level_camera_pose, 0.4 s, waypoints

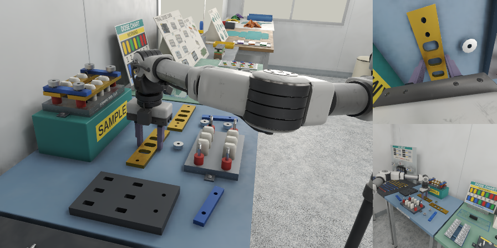R -84 415 725, 0 100 1, 96 0 -27, 48. Base. Camera 429, 2 44 90, 100 -4 0
R479604431500600501596500473048 B500500500

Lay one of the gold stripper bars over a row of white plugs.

R485596430500600501596500473038
